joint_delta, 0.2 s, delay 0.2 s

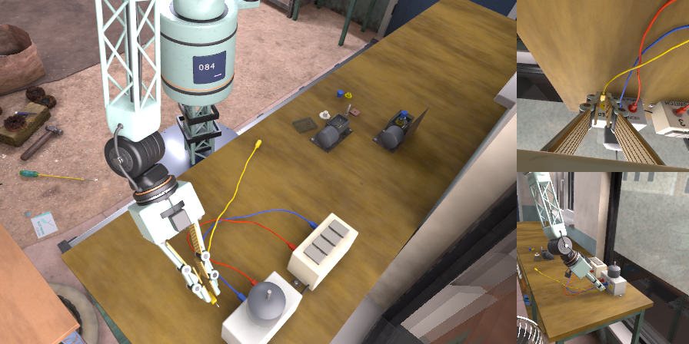R joints 29 54 106 -70 -30 29, 902 -303 72, 63 19 -75, -29 96 0, 11. Torso joints 181. Base. Camera 1215 -423 885, -54 35 -77, 43 90 11

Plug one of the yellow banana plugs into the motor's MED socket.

R495518461432487539489 B500500500
